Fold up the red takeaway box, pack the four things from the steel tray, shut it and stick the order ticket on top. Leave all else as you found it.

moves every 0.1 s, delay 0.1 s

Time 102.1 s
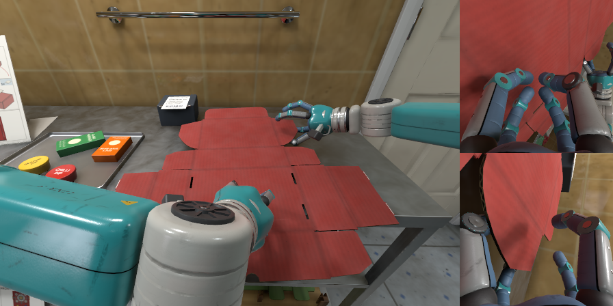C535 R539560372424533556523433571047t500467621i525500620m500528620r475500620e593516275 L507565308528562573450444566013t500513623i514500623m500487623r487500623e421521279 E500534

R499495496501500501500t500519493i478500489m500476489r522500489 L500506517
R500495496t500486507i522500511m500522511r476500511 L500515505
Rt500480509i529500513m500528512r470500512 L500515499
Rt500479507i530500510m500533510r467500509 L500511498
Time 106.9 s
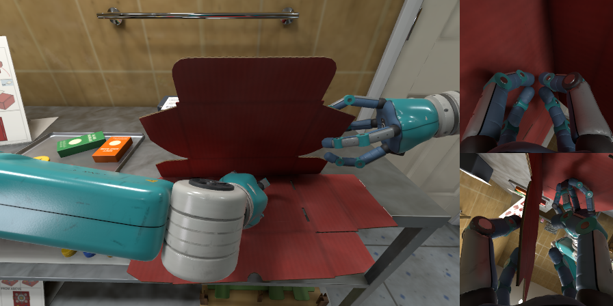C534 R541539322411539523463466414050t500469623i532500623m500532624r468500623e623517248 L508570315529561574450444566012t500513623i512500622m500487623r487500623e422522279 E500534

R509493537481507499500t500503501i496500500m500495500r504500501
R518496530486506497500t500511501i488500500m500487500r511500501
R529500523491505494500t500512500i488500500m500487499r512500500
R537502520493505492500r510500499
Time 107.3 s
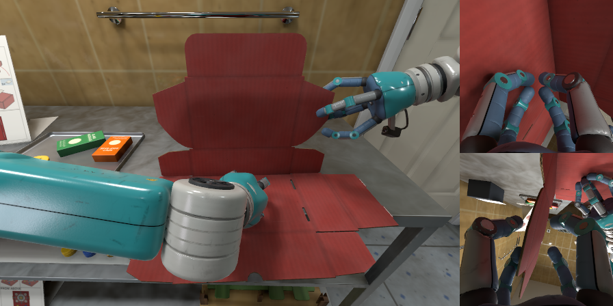C534 R548537336414547521454448428038t500475624i526500624m500526624r473500624e621510258 L509570315529561574450444566013t500513623i513500623m500487623r487500623e422522279 E500534

R538502518494505492500t500509497i488500496m500487495r514500495 Li531500506
R524501512496504495500t500517492i476500487m500476487r525500487 Lm500474506
Rt500523486i468500478m500468478r532500478 Li531500507
R500500501t500498501i502500502m500503502r498500502 Lm500473506
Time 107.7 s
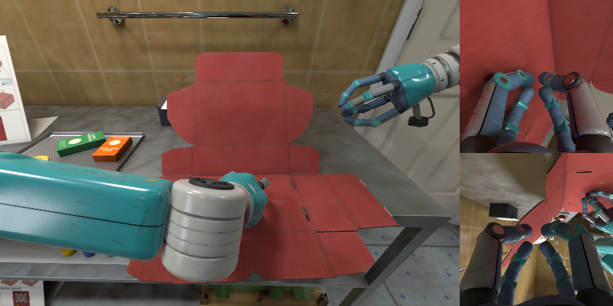C534 R560538341420556522445447436003t500491619i508500617m500507617r493500617e622506260 L508570315529561574450444566013t500513623i513500623m500487623r487500623e422522279 E500534

Rt500495503i504500504m500505504r495500504 Li532500507
Rt500492504i509500505m500510505r491500505
Rt500495503i507500504m500507504r492500504
R500500501r494500503 Li532500506
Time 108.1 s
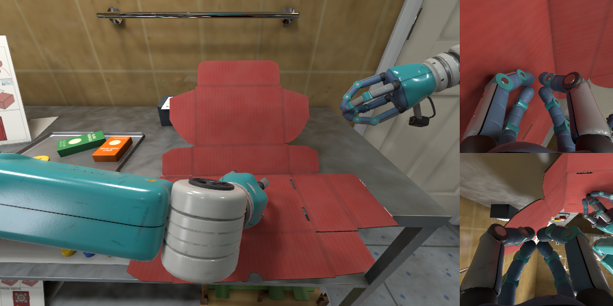C534 R560538342420556522445447436013t500486621i512500621m500513620r488500621e622506260 L508569315529560574449444565013t500513623i513500623m500487623r487500623e422522279 E500534

R499501502
hold
hold
Lm500474506
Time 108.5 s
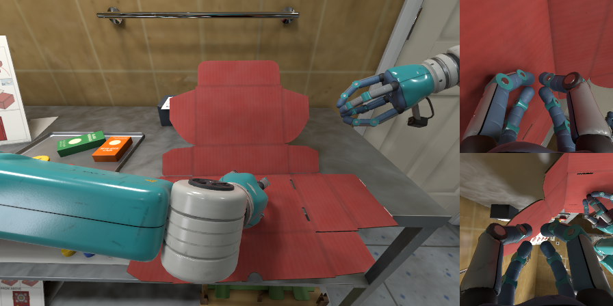C534 R560539342420556522445447435019t500483623i516500623m500516623r483500623e622506261 L508569315529560574449444565013t500513623i513500623m500487623r487500623e422522279 E500534

hold
R501509503499500499500t500501499i497500499m500498499r503500499
R503529509497500497500t500507497i489500495m500489495r512500495e489504509
R504544513495500496500t500502499i497500498m500498499r503500498
R505549514495501495500t500508497i488500494m500489495r512500494
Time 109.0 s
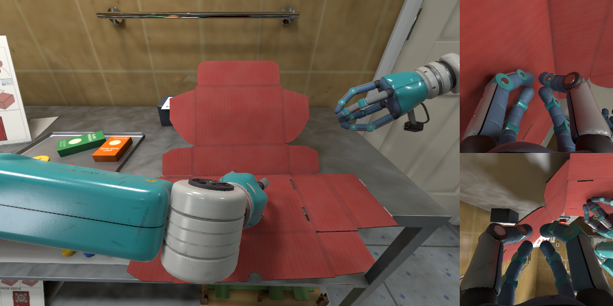C534 R561547344422559520444447437011t500487621i511500621m500511621r489500621e617508265 L508570315529560574449444565013t500513623i513500623m500487623r487500623e422522279 E500534

R504546512495501495500t500498502i504500503m500503503r496500503
R501537510496501496500t500501500i498500500m500498500r502500500
R492525506498500497500t500497502i506500503m500505503r494500503
R479512502499500498500i504500502r496500502
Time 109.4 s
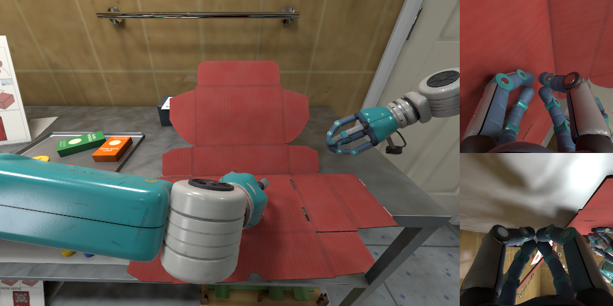C534 R562565348425564517440446441009t500488622i509500621m500510621r490500621e607512271 L508569315529560574449444565013t500513623i513500623m500487623r487500623e422522279 E500534

R473502498 Li533500506
R477497492t500499501
R486495485500500501500e513502489 Li533500505
R491493476
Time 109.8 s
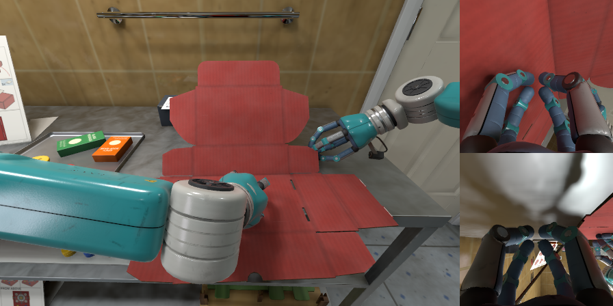C534 R552566347426565517439446441010t500486623i513500623m500509621r487500623e608513269 L508570315529560574449444565013t500513623i513500623m500487623r487500623e422522279 E500534

R494494468500500502500m500506503
R496500461500499503500m500510505
R494505461502500503500m500512505
R487503466507503502500m500511505
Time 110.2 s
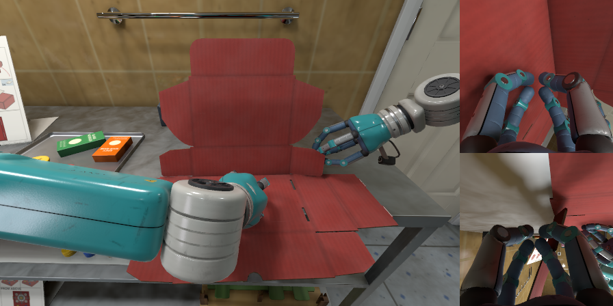C534 R551563334424562518441445441011t500486623i513500623m500510622r487500623e618516257 L508570315529560574449444565013t500513623i513500623m500487623r487500623e422522279 E500534

R481496474511505499500m500507503
R477491481514506494500
R473490490516505490500
R471492498515505487500m500501500
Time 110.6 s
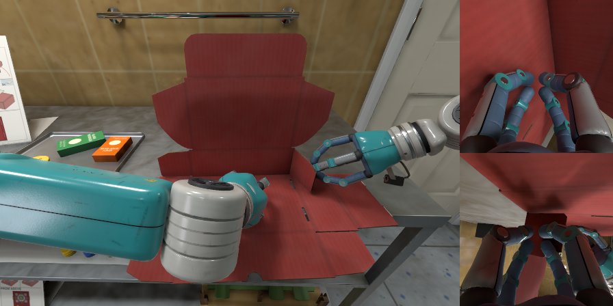C534 R542561324429562534434459437018t500486623i513500623m500517625r487500623e623515250 L508569315529560574450444566013t500513623i513500623m500487623r487500623e422522279 E500534

R470496506512505485500
R470500512510505482500m500500499 Li533500506
R470506517508504480500
R471514522504502478500m500499500
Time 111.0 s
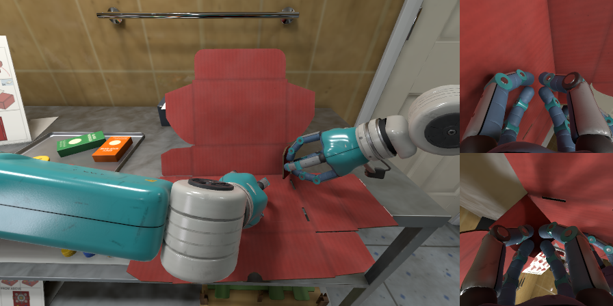C534 R529560327448570549424488436017t500486623i513500623m500516624r487500623e611522257 L508569315529560574449444566013t500513623i513500623m500487623r487500623e422522279 E500534

R482510519498499480500t500494500i507500500m500505500r492500500
R507487508494493486500t500485500i515500500m500512499r482500500
R524470503491491492500t500483500r485500500
R525469508491493494500t500490499r488500500
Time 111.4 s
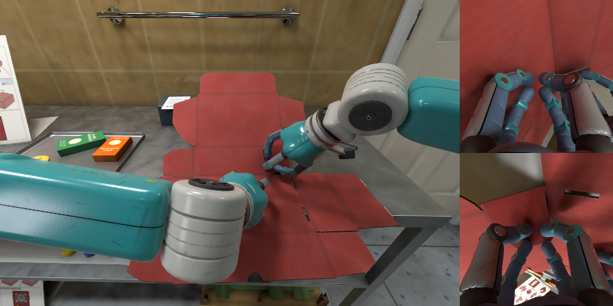C534 R527559332464583544427504432032t500477623i521500623m500522623r478500623e607514269 L509569315529560574449444566013t500513623i513500623m500487623r487500623e422522279 E500534

R519474516491496493500t500497500i505500500r495500500
R517478524491499492500r499500500
R515480521491499492500m500501500
R510483507489498493500
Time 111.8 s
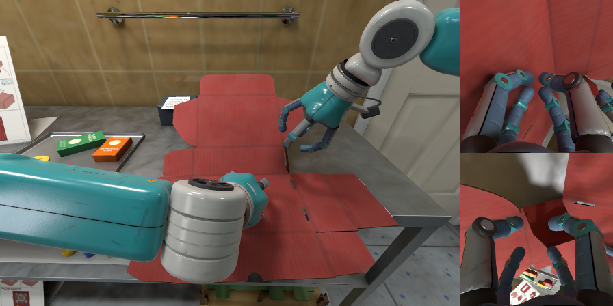C534 R536549339471591530431502428044t500471623i528500623m500529623r470500623e606502278 L508569315529560574449444566013t500513623i513500623m500487623r487500623e422522279 E500534

R506485492486496493500 Lm500475506
R504486480483494491500
R502489479484494492500
R501494488491497496500
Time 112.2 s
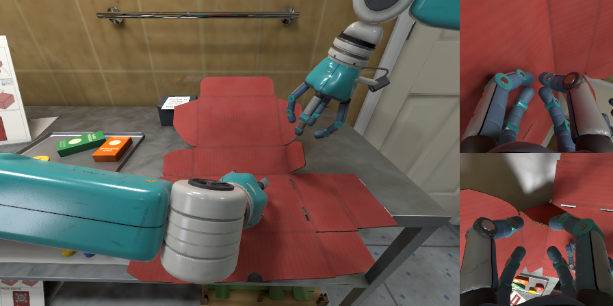C534 R539542334481598507436493424045t500471623i529500623m500529623r471500623e602495283 L508569315529560574449444566013t500513623i513500623m500487623r487500623e422522279 E500534

hold
hold
hold
R499515507499498503500
